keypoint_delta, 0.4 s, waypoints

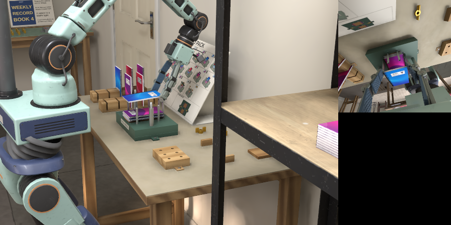R -34 524 1825, -46 87 -18, 37 0 -93, 78. Camera 662, 0 32 95, 100 0 0

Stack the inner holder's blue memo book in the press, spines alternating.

R498510500504501493500500504
